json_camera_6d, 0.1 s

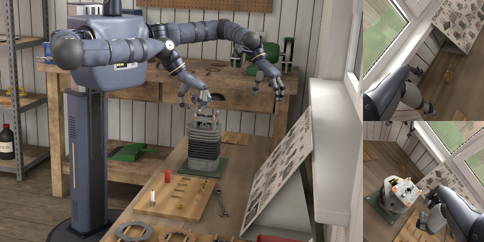R 42 -35 1489, -4 98 21, 100 5 -2, 12, tips 17 28 107, 17 65 108, 7 44 74, -10 40 66, -22 39 59. L 326 -99 1744, -5 96 29, -73 -23 64, 94, tips 15 8 124, 24 -101 125, 6 -101 125, -10 -41 66, -21 -39 60. Base. Camera 608, 4 -96 -29
{"right": {"position": [0.042, -0.035, 1.489], "rotation": [0.029, -0.205, 0.978, 0.999, 0.047, -0.020], "gripper": 0.012, "thumb": [0.017, 0.028, 0.107], "index": [0.017, 0.065, 0.108], "middle": [0.007, 0.044, 0.074], "ring": [-0.010, 0.040, 0.066], "little": [-0.022, 0.039, 0.059]}, "left": {"position": [0.326, -0.099, 1.744], "rotation": [-0.678, 0.185, -0.712, -0.734, -0.230, 0.639], "gripper": 0.094, "thumb": [0.015, 0.008, 0.124], "index": [0.024, -0.101, 0.125], "middle": [0.006, -0.101, 0.125], "ring": [-0.010, -0.041, 0.066], "little": [-0.021, -0.039, 0.060]}, "base": [0.000, 0.000, 0.000]}

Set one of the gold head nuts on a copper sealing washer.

{"right": {"position": [0.025, -0.006, 1.482], "rotation": [-0.127, -0.227, 0.966, 0.991, 0.005, 0.131], "gripper": 0.012, "thumb": [0.017, 0.028, 0.107], "index": [0.017, 0.065, 0.108], "middle": [0.007, 0.044, 0.074], "ring": [-0.010, 0.040, 0.066], "little": [-0.021, 0.039, 0.059]}, "left": {"position": [0.326, -0.099, 1.744], "rotation": [-0.677, 0.186, -0.712, -0.734, -0.231, 0.639], "gripper": 0.094, "thumb": [0.015, 0.007, 0.124], "index": [0.024, -0.101, 0.125], "middle": [0.006, -0.101, 0.125], "ring": [-0.010, -0.041, 0.066], "little": [-0.021, -0.039, 0.059]}, "base": [0.000, 0.000, 0.000]}
